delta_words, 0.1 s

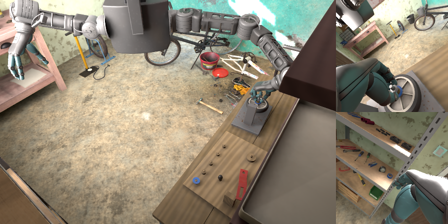R -561 479 757, 12 99 -8, -49 -1 -87, 96, tips 15 -12 123, 21 106 124, 4 106 125, -13 107 122. L 419 789 862, 0 100 1, 81 1 -58, 14, tips 15 -33 124, 24 -63 125, 7 -60 125, -11 -43 55. Base. Camera 882, -4 70 71, 100 6 0

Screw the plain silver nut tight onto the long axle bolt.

R right 0 L right 0 open 11t500506500i500496500m500493500r500502505 B500500500
